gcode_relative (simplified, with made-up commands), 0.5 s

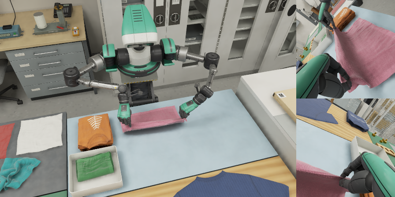R 533 -132 913, 15 11 -98, 97 -22 13, 0, tips 15 40 125, 19 56 127, 6 45 63, -10 43 56, -22 42 51. L 531 212 911, 12 -7 -99, -4 100 -8, 0, tips 16 -40 123, 16 -57 125, 7 -45 63, -10 -43 56, -22 -42 51. Base. Camera 1465 -171 2077, -69 12 -71, 17 99 -1

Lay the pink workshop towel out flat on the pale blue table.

T1 G91 G1 X34.9 Y1.2 Z-32.3 A-1.1 B-1.2 C-1.6 S0.0
T2 G91 G1 X34.5 Y0.4 Z-31.7 A0.7 B-1.9 C-1.9 S0.0
